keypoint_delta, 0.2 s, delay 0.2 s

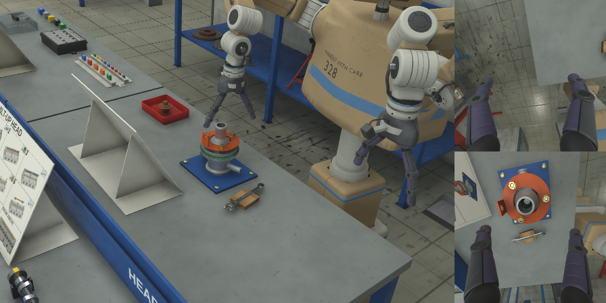R 57 752 1375, 0 100 0, 90 0 43, 126, tips 0 -77 146, 0 79 146. L 350 579 851, 0 100 0, -50 0 87, 126, tips 0 75 146, 0 -74 147. Base. Camera 961, 3 53 85, 100 -6 0

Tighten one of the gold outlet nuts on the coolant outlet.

R501500503510500510489500489t500513500i500486500 L500500500500500500500500500 B500500500
